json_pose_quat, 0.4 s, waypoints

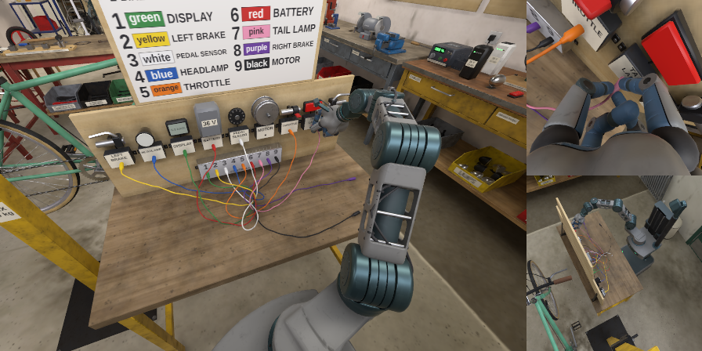R 604 -432 192, 68 -1 -73, -3 -100 -1, 1, tips 0 -13 158, 24 0 159, 0 7 154, 23 0 98. Base. Head -27 43. Camera 11 125 671, 65 -34 -69, -46 -89 0
{"arm": {"position": [0.604, -0.432, 0.192], "rotation": [0.000, 0.931, -0.013, 0.365], "gripper": 0.001, "thumb": [0.000, -0.013, 0.158], "index": [0.024, 0.000, 0.159], "middle": [0.000, 0.007, 0.154], "ring": [0.023, 0.000, 0.098]}, "base": [0.000, 0.000, 0.000], "head": [-0.479, 0.758]}

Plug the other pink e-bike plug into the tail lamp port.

{"arm": {"position": [0.597, -0.431, 0.192], "rotation": [0.001, 0.930, -0.013, 0.367], "gripper": 0.000, "thumb": [0.000, -0.008, 0.156], "middle": [0.000, 0.002, 0.152]}, "base": [0.000, 0.000, 0.001], "head": [-0.476, 0.757]}
